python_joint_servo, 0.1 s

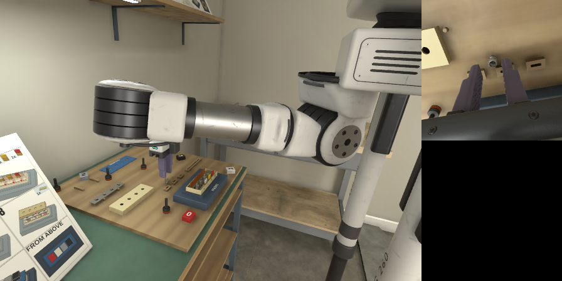R joints -41 98 99 113 86 78 107, 677 -115 58, 0 0 -100, 2 -100 0, 26. Torso joints 679. Base. Camera 275 495 450, 35 -87 -36, -92 -39 5
arm.servo_j([-0.714, 1.707, 1.736, 1.981, 1.508, 1.370, 1.875])
arm.gripper.move(0.026)
torso.move(0.679)
base.move(0.000, 0.000, 0.000)

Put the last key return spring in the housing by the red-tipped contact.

arm.servo_j([-0.712, 1.701, 1.745, 1.985, 1.518, 1.364, 1.868])
